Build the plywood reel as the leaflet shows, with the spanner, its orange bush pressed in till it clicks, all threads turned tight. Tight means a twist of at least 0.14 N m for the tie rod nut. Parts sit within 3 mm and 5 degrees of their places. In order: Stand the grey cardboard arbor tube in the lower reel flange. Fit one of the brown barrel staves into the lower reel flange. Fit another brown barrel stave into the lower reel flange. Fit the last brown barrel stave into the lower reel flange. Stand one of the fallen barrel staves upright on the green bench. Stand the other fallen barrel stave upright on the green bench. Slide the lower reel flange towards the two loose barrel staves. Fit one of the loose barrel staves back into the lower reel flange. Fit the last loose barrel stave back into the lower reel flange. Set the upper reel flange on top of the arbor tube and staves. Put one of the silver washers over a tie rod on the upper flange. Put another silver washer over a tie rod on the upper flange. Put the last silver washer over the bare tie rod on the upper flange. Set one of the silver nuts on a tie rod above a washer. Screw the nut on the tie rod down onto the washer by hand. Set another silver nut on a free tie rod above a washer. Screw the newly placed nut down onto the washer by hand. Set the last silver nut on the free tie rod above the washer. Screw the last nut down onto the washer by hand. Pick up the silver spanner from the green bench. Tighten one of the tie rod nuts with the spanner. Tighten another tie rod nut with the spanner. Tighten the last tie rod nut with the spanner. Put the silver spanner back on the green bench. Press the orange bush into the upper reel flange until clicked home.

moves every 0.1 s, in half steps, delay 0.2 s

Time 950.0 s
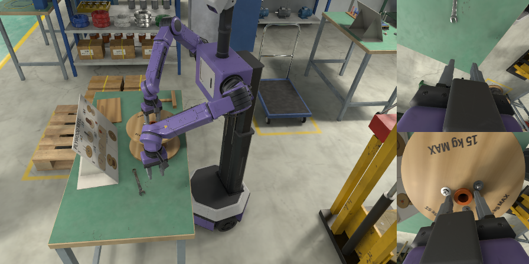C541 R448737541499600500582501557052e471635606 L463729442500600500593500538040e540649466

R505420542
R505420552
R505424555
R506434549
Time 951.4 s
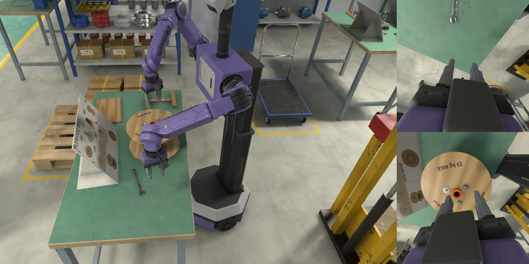C541 R449716553499600500582501557052e476623623 L463729442500600500593500538040e540649466

R488478533500488500500
R477478567500478500500e485492568
R464486597500470500500e478494594
R459496622502460499500e474500612
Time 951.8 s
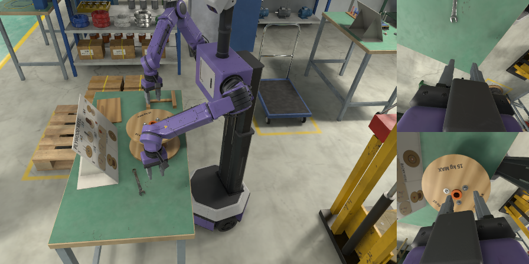C541 R448714557499600500579501561049e476622628 L463729442500600500593500538040e540649466

R452500632502454499500e476508621
R453502637502450499500e478516627
R453504637502446499500e482524632
R453504637500444500500e486534634
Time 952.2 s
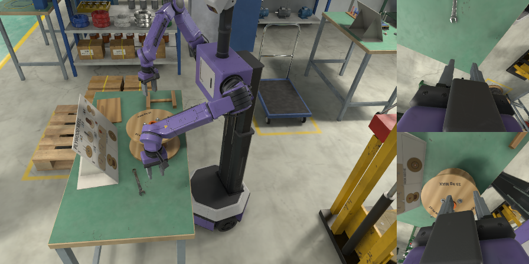C541 R441713577500600500563501577049e472622646 L463729442500600500593500538040e540649466

R453504637500440500500e491544634
R451504638502438499500e496554633
R452504640503438500500e502562628
R452504640503438500500e508572626
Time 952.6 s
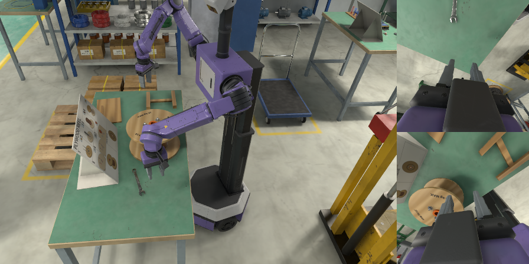C541 R433714598500600499536501593049e470629668 L463729442500600500593500538040e540649466

R451504638503438500500e506598630
R451504638503440500500e505626629
R451504638503442500500e504652622
R450504639503446500500e512658605
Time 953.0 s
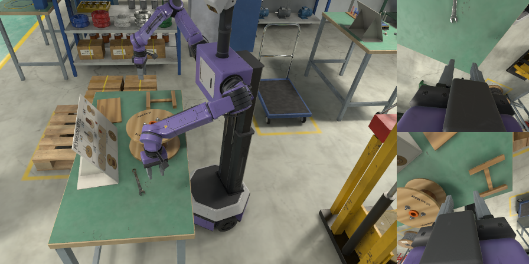C541 R424714621500600499499501600049e470643689 L463729442500600500593500538040e540649466

R450506639503452500500e517654583
R453508631503458500500e519636559
R459512616503466500500e519610541
R470518590503474500500e517576525
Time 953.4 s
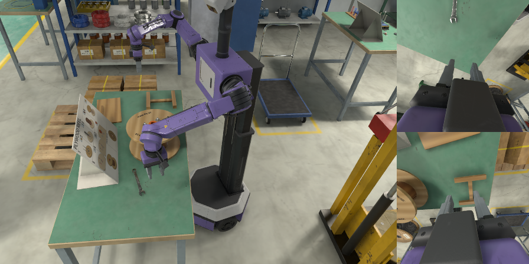C541 R417715640500600499476501597049e472667704 L463728443500600500593500538040e540649466

R480522562503482500500e515548516
R487518536e508522507
Re502510503
hold
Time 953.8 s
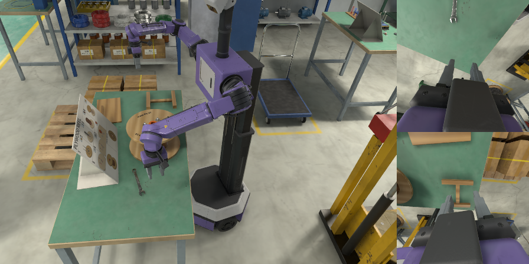C541 R413718651500600499464501593049e475677707 L463729443500600500593500538040e540649466

hold
hold
hold
hold
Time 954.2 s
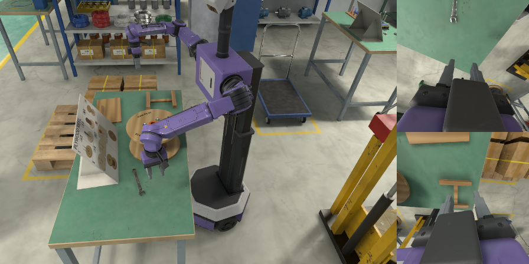C541 R413718652500600500464500593049e475678707 L463729442500600500593500538040e540649466

B500500504
B500500515
B500500532
L503500498 B500500549
R501498494 B500500561
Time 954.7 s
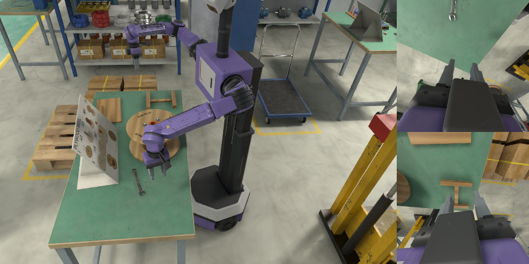C541 R409718644500600499458500591049e470678704 L472728438500600500590500543040e545649466

L506502495 B500500569
R502500496500498500500 B500500571
R502500499 B500500569
B500500562
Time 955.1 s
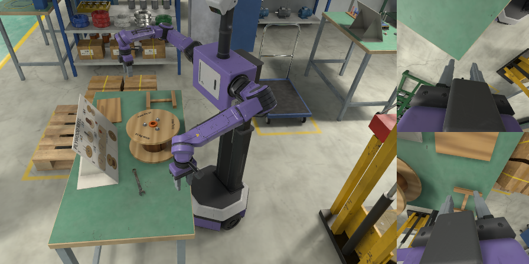C541 R403718619500600500443500582049e450678687 L500729427500600500581500558040e569649468

R498500501500500500500 B500500551
R500500503 L498498501 B500500537
B500500520
L494498502
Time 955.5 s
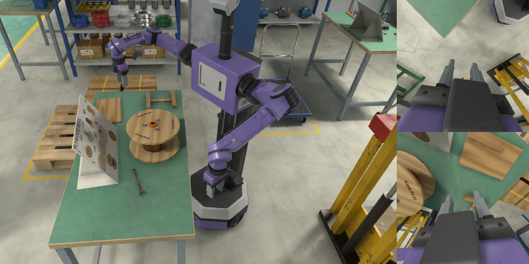C541 R401718596500600500431500572049e437677671 L527729421500600500571500570040e588649473

R499500506
hold
R500500503
hold
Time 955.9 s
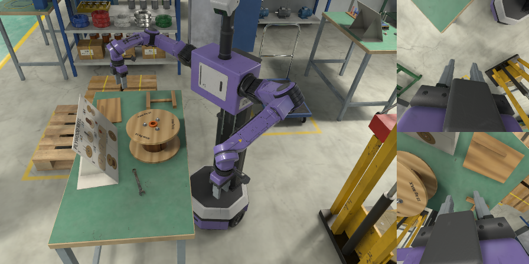C541 R400718595500600500430500571049e436678670 L528728421500600500571500571040e589649473

hold
L500500500
hold
hold
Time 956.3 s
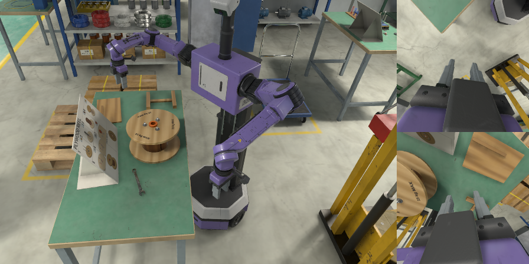C541 R400718595500600500430500571049e436678670 L528729421500600500571500571040e589649473

hold
hold
R495486494486496498500
R486478488472492497500
R463488476448486495500
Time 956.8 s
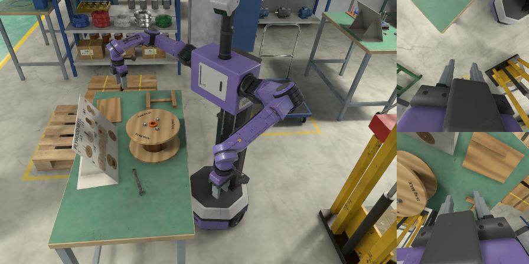C541 R400718595500600499430501571049e436678670 L528729421500600500571500571040e589649473

R443508466429482495500
R424528456408476494500
R415540450395472496500
R412542450390472500500
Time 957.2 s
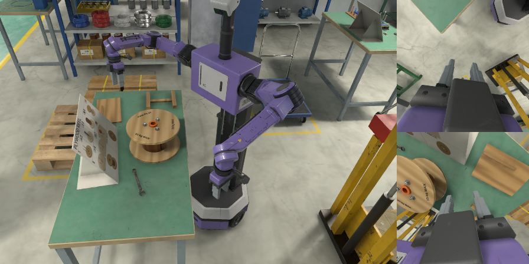C541 R394718590506594467424526560049e439686674 L528728421500600500571500571040e589649473

R414538453393474503500
R419534462403478506500
R425530473417484507500e457424455
R427528481429490510500e442420426
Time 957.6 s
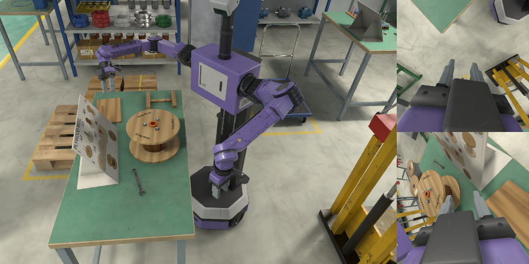C541 R382724582519561423418553522049e439688674 L528728422500600500571500571040e589649473

R432528482436492510500
R444538478441490509500
R459552474446490509500
R478558472459494507500
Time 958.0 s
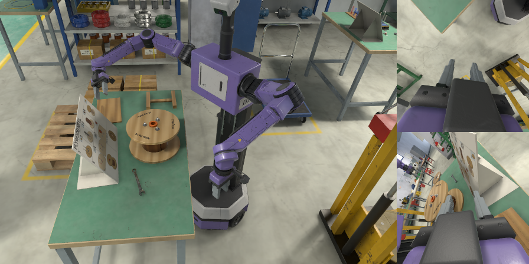C541 R372728580523531408416554497049e430678661 L528728421500600500571500571040e589649473

R493554472
R503538478
R506520488496500501500
R503508495
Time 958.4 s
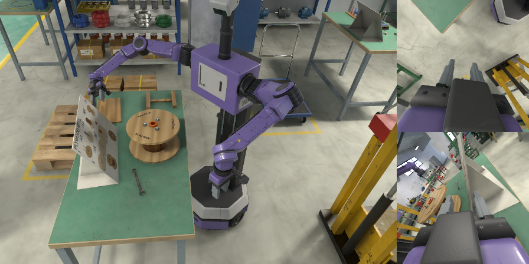C541 R369737576526516405415550485049e424685649 L527729421500600500571500571040e589649473

hold
hold
hold
hold
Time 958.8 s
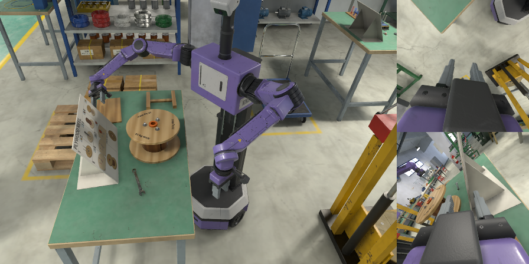C541 R369738575526515405415550485049e424685648 L528729421500600500571500571040e589649473

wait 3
R490506497
R483512495
R483516488
R489516480
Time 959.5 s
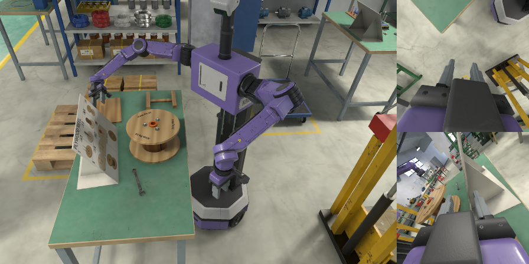C541 R369738575526515405415550485049e423686646 L528728421500600500571500571040e589649473

R497512474
R505508471
R506504469
R508504468
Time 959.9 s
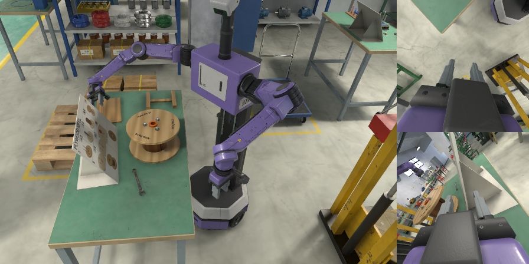C541 R367741571526515405415550485049e422688642 L528729421500600500571500571040e589649473

R508504468
R508504471
R505504481
hold
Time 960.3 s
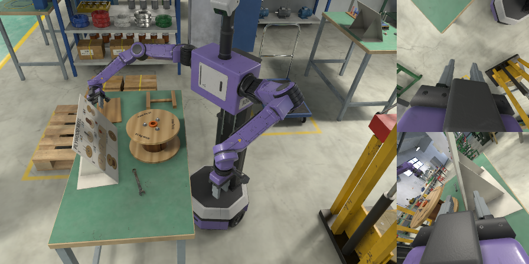C541 R368741567526515405415550485049e422688641 L528729421500600500571500571040e589649473

R502500496
hold
hold
R500500500500500500460
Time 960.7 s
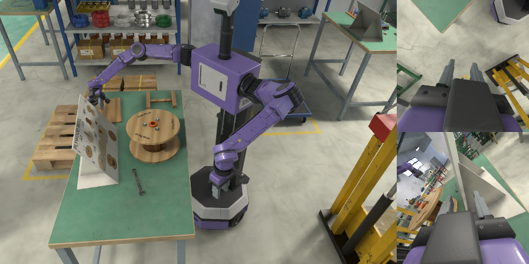C541 R369741565526515405415550485049e422688640 L528728421500600500571500571040e589649473

R500500500500500500460
R500500500500500500465
hold
hold
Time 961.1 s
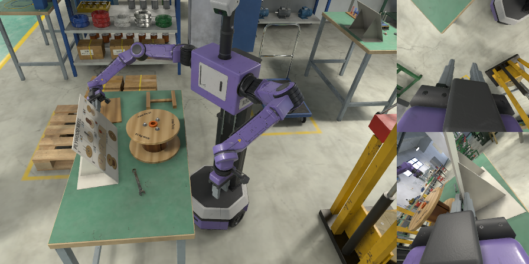C541 R369741565526514405415550484002e422688640 L528728421500600500571500571040e589649473

hold
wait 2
R506500501503504500500
R514500502
R522500503503506500500
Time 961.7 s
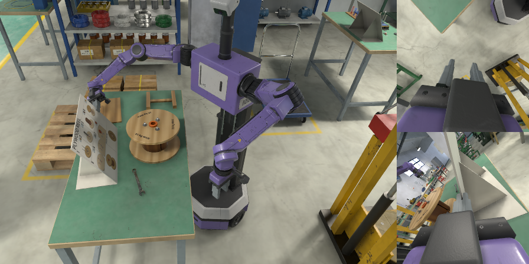C541 R369741565526514405415550484002e422688640 L528728421500600500571500571040e589649473

R525500503503506500500
R528500503503506500500
R527500502500506500500
R528502503500506500500
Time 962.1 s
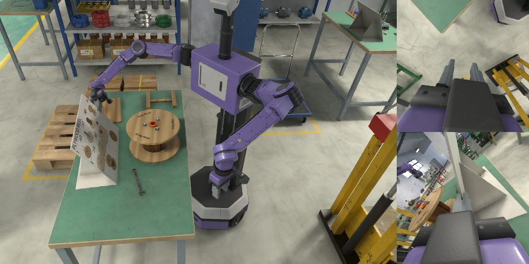C541 R372741565523514404414550487002e423685646 L528728421500600500571500571040e589649473

R527500502500506500500
R528500503
R528500503503504500500
R528500503503504500500
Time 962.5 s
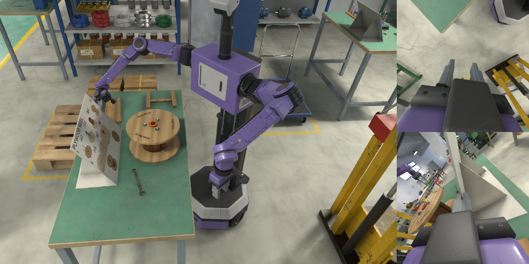C541 R376741566519514403414550490002e425683652 L528729421500600500571500571040e589649473

R528500503503504500500
R527500502500504500500
R527500502500504500500
hold
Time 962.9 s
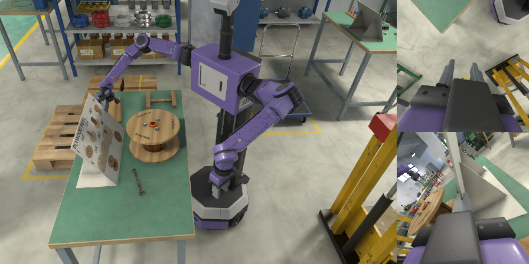C541 R381741566516515402414550493002e428682657 L528729421500600500571500571040e589649473

hold
hold
hold
hold
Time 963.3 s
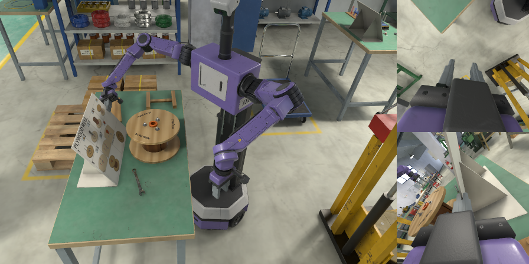C541 R383741566515514402414550494002e429683660 L528729421500600500571500571040e589649473

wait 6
R502498499
hold
hold
hold
R502498499501500502540
R502498499500500500540
R503500500500500500533
hold
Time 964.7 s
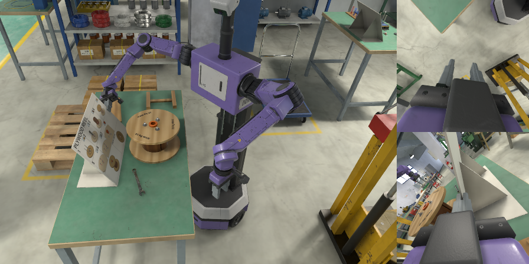C541 R383741566514515402413550495042e429683660 L528729421500600500571500571040e589649473

hold
R500500500
R497498510
R495496527
R493492546
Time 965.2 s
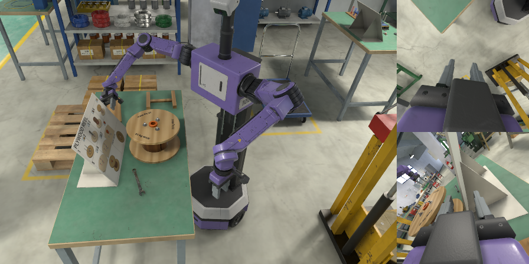C541 R384741566515515402414550494050e429683660 L528729421500600500571500571040e589649473

R492490560
R495484565
R502478564
R517468560
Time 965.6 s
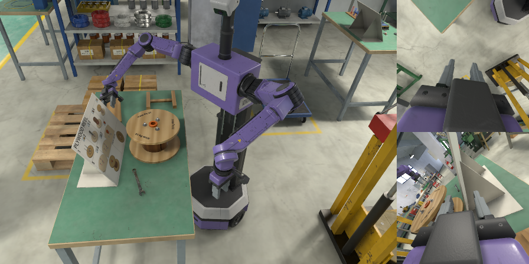C541 R382740574514515402413550495050e432684666 L528729421500600500571500571040e589649473

R532454554
R543444548
R549438546
R545442541
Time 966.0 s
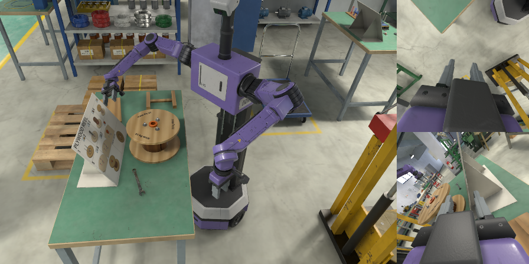C541 R385735582515515402414550495050e443692678 L528729421500600500571500571040e589649473

R537452534
R526466523
hold
hold
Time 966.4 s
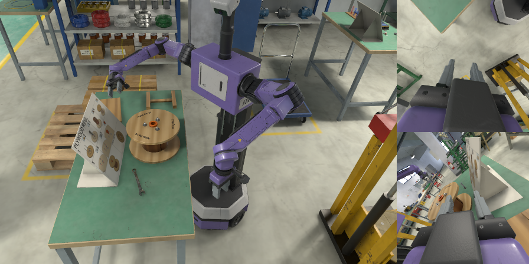C541 R392726589514515402413550495050e454698685 L528728421500600500571500571040e589649473

R501496502
hold
hold
hold
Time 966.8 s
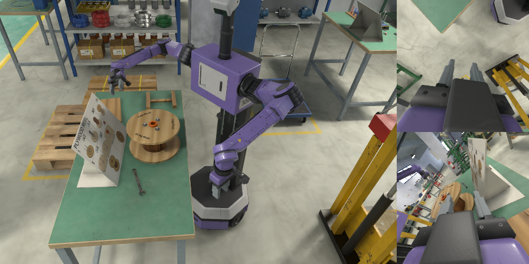C541 R393725590515515402414550495050e455699685 L528729421500600500571500571040e589649473

hold
hold
hold
hold
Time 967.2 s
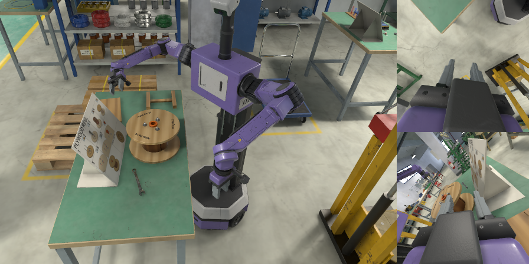C541 R393725590515515402414550495050e455698685 L528728421500600500571500571040e589649473

hold
hold
hold
hold
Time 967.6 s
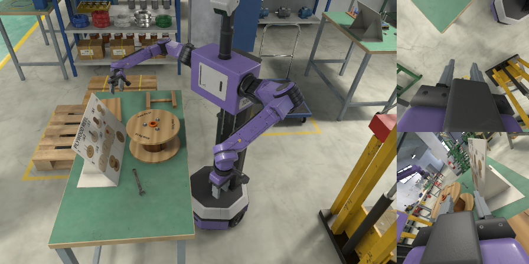C541 R393725590515515402414550494050e455698685 L528729421500600500571500571040e589649473

done
